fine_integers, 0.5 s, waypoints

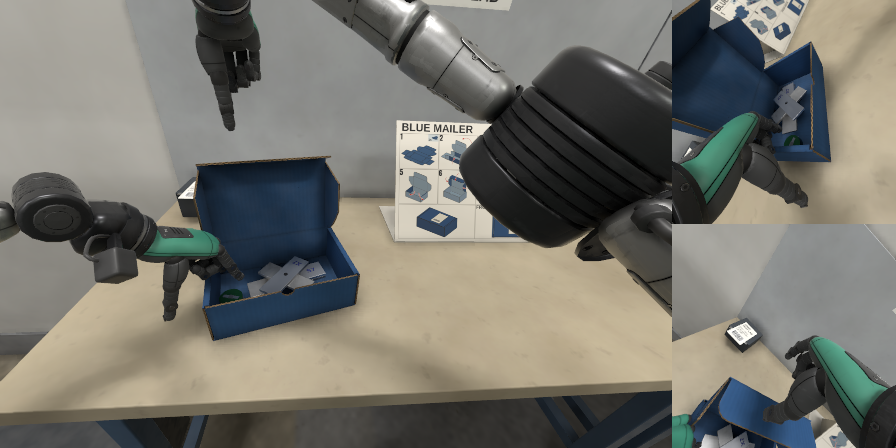R 670 73 314, 16 1 -99, 98 16 16, 57, tips 15 -2 124, 15 96 125, 6 43 75, -10 41 66, -21 39 60. L 548 124 56, 3 -1 -100, -62 78 -3, 70, tips 15 12 123, 15 -102 125, 5 -43 74, -10 -41 66, -21 -39 59. Base. Camera 219 -16 382, 83 -16 -53, -16 -99 5
67011,7272,31360,19630,22974,1662,5689,1510,-242,12448,1495,9564,12518,592,4331,7469,-1030,4052,6595,-2140,3880,5954,54824,12429,5581,-10255,29378,-257,6991,1511,1240,12293,1526,-10208,12486,529,-4293,7357,-1012,-4059,6622,-2143,-3896,5927,0,0,0

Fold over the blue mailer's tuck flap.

67635,7833,28409,20108,23855,-119,3775,1518,1092,12454,1496,8021,12522,593,4331,7477,-1039,4059,6570,-2105,3887,5938,54708,12630,5286,-10319,29594,-27,7071,1552,1204,12327,1582,-10601,12349,529,-4497,8261,-1052,-4021,6698,-2117,-3895,5925,-2,0,0
